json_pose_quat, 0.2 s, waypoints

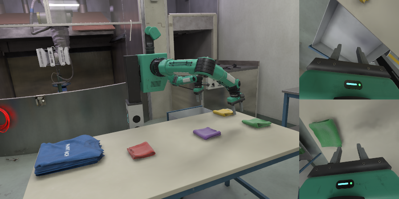R 559 -459 918, 22 1 -98, -97 -6 -22, 50. L 496 9 908, 9 3 -100, -81 -57 -10, 50. Base. Camera -332 -1657 1383, 20 95 -23, 97 -22 -7
{"right": {"position": [0.559, -0.459, 0.918], "rotation": [0.079, -0.724, 0.681, -0.077], "gripper": 0.050}, "left": {"position": [0.496, 0.009, 0.908], "rotation": [0.037, -0.886, 0.461, -0.033], "gripper": 0.050}, "base": [0.000, 0.000, 0.000]}

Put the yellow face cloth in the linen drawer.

{"right": {"position": [0.572, -0.464, 0.909], "rotation": [0.087, -0.724, 0.678, -0.093]}, "left": {"position": [0.510, -0.028, 0.907], "rotation": [0.052, -0.863, 0.499, -0.054]}}
